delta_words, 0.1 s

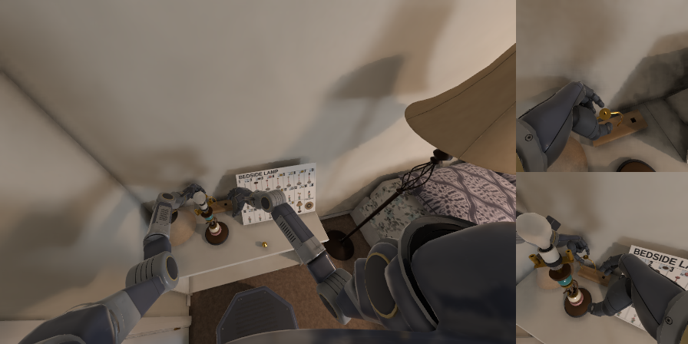R -109 661 358, -54 82 -18, -31 0 95, 70, tips 16 4 125, 24 89 126, 7 89 126, -10 41 66, -22 39 59. L -280 769 471, 48 87 12, 24 0 -97, 21, tips 15 -22 125, 15 -72 126, 6 -43 75, -10 -41 66, -21 -39 60. Base. Camera 922, 0 77 64, 100 0 0

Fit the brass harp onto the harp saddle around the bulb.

R close 1t500499500i500500500r500500500l500500500 L right 0 tipaway 0 close 5t500494500i500506500m500499500r500500500l500500500 B500500500
